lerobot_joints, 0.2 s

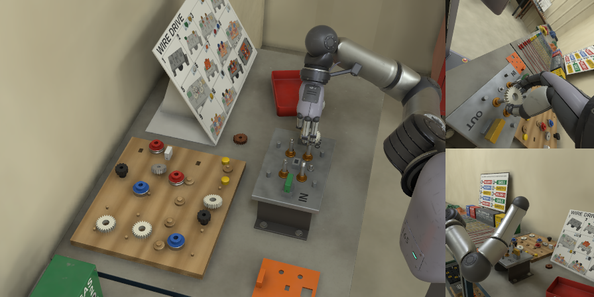R joints 123 128 89 128 -57 -102 -52, 221 -335 161, 0 0 -100, 42 91 0, 32, tips 13 17 104, 20 62 105, 5 61 105, -8 36 47. Torso joints 694. Base. Camera 575 604 1075, -12 -71 -70, -99 16 1
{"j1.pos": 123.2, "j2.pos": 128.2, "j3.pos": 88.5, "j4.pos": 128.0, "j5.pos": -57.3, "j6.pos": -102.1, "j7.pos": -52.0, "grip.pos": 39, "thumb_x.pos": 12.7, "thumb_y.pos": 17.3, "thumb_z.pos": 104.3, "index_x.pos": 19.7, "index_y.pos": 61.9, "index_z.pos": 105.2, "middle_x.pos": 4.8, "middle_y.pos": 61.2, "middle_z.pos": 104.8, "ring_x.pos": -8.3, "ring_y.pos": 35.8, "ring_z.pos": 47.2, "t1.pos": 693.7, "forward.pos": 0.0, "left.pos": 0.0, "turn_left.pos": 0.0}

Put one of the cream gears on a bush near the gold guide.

{"j1.pos": 123.0, "j2.pos": 129.6, "j3.pos": 86.4, "j4.pos": 127.8, "j5.pos": -57.8, "j6.pos": -101.2, "j7.pos": -53.7, "grip.pos": 21, "thumb_x.pos": 14.1, "thumb_y.pos": 31.3, "thumb_z.pos": 101.3, "index_x.pos": 18.7, "index_y.pos": 53.4, "index_z.pos": 103.5, "middle_x.pos": 4.9, "middle_y.pos": 54.8, "middle_z.pos": 102.9, "ring_x.pos": -8.3, "ring_y.pos": 35.9, "ring_z.pos": 47.1, "t1.pos": 693.6, "forward.pos": -0.1, "left.pos": 0.1, "turn_left.pos": 0.0}
